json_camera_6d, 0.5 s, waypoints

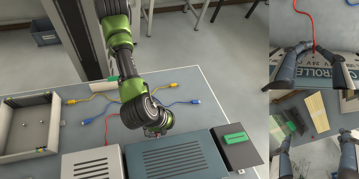R -811 172 447, 0 53 85, -7 85 -53, 126, tips 0 -75 146, 12 74 147, -12 74 147. L 80 159 580, 0 51 86, 98 -16 10, 5, tips 0 11 144, 12 -11 146, -12 -10 146. Base. Camera 1456, 0 -53 -85
{"right": {"position": [-0.811, 0.172, 0.447], "rotation": [0.998, 0.059, -0.038, -0.070, 0.847, -0.526], "gripper": 0.126, "thumb": [0.000, -0.075, 0.146], "index": [0.012, 0.074, 0.147], "middle": [-0.012, 0.074, 0.147]}, "left": {"position": [0.080, 0.159, 0.580], "rotation": [-0.188, -0.844, 0.502, 0.982, -0.160, 0.099], "gripper": 0.005, "thumb": [0.000, 0.011, 0.144], "index": [0.012, -0.011, 0.146], "middle": [-0.012, -0.010, 0.146]}, "base": [0.000, 0.000, 0.000]}

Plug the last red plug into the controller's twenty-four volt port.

{"right": {"position": [-0.812, 0.170, 0.447], "rotation": [0.998, 0.059, -0.038, -0.070, 0.846, -0.529], "gripper": 0.126, "thumb": [0.000, -0.075, 0.146], "index": [0.012, 0.074, 0.147], "middle": [-0.012, 0.074, 0.147]}, "left": {"position": [0.080, 0.159, 0.579], "rotation": [-0.189, -0.842, 0.505, 0.982, -0.160, 0.099], "gripper": 0.000, "thumb": [0.000, 0.000, 0.139], "index": [0.012, 0.000, 0.141], "middle": [-0.012, 0.001, 0.141]}, "base": [0.000, 0.000, 0.000]}
